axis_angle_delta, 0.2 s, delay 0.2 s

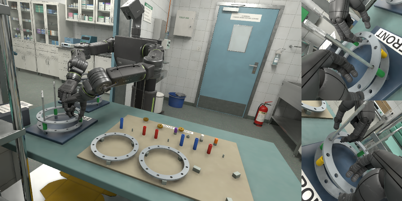R 617 165 78, 10 -2 -99, 78 62 6, 29, tips 13 18 105, 19 60 106, 6 61 106, -9 34 55, -18 33 50. L 651 287 78, 10 -3 -99, -34 94 -6, 25, tips 13 -21 104, 20 -59 105, 6 -58 105, -8 -34 55, -18 -33 50. Base. Camera 968 892 400, -76 -57 -33, -63 77 13

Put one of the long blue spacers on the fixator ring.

right position: -1.1 -4.8 7.9; rotation: 0.04 0.46 0.89 4.0; gripper: 3.0; thumb: 0.0 0.0 0.0; index: 0.0 0.1 -0.1; middle: 0.0 0.0 0.0; ring: 0.0 0.0 0.0; little: 0.0 0.0 0.0
left position: -6.1 3.9 3.2; rotation: -0.25 0.51 0.82 12.9; gripper: 1.9; thumb: 0.0 -0.3 0.0; index: 0.0 0.0 0.0; middle: 0.0 0.2 0.0; ring: -0.1 0.0 0.0; little: 0.0 0.0 0.1
base: 0.0 0.0 0.0
